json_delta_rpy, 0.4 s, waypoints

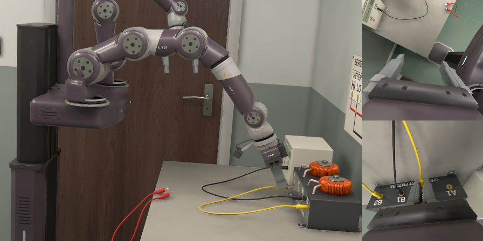R 652 -224 60, 43 0 -90, -2 100 -1, 11. L 316 147 330, 14 -32 -94, -96 -29 -5, 94. Base. Camera 422 -1832 560, -5 98 -20, 100 6 6

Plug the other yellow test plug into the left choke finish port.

{"right": {"position": {"x": 13.2, "y": 0.1, "z": -1.9}, "rotation": {"roll": 0.0, "pitch": 0.3, "yaw": 0.1}, "grip": 0.00}, "left": {"position": {"x": 0.2, "y": 0.5, "z": -0.2}, "rotation": {"roll": 0.0, "pitch": -0.1, "yaw": 0.0}}, "base": {"forward": -0.1, "left": 0.0, "turn_left": 0.0}}
